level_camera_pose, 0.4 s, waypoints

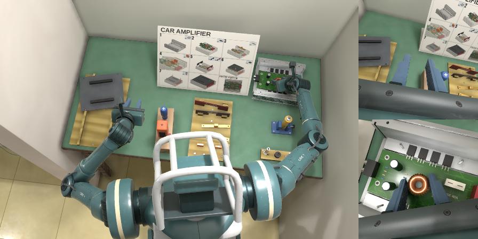R 446 1511 765, -18 82 54, 95 -1 33, 39. L -191 1247 544, 12 58 81, 99 -1 -14, 30. Base. Camera 1539, -1 93 35, 100 2 0
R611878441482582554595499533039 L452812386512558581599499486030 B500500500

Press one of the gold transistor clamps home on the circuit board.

R611874441482582554594499533054
